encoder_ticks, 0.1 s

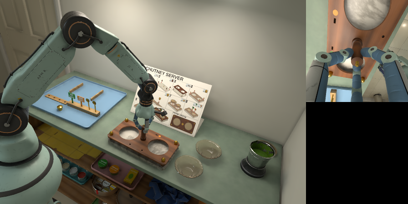R joints 37 34 101 5 41 155, 401 -308 118, 0 0 -100, -96 28 0, 17, tips 0 -16 146, 15 8 146, -15 8 146. Torso joints 308. Base. Camera -315 -695 831, 74 36 -56, 48 -87 7
2470,2435,3197,2107,2513,3816,17,0,-16,146,15,8,146,-15,8,146,308,0,0,2048

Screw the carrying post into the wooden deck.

2468,2435,3195,2099,2518,3961,3,0,-2,138,-7,0,133,6,-4,133,308,0,0,2048
